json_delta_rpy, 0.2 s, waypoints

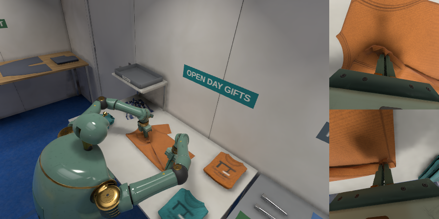R 545 -148 28, -50 -2 -87, 4 -100 0, 4. L 609 173 35, 12 1 -99, 1 -100 -1, 3. Base. Camera -9 -687 997, 56 61 -56, 76 -65 5

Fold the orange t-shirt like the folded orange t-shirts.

{"right": {"position": {"x": 9.1, "y": -2.5, "z": -1.7}, "grip": 0.01}, "left": {"position": {"x": 15.3, "y": 0.9, "z": -0.3}, "rotation": {"roll": -0.1, "pitch": -1.9, "yaw": -0.5}, "grip": 0.01}, "base": {"forward": 0.0, "left": -0.4, "turn_left": 0.0}}
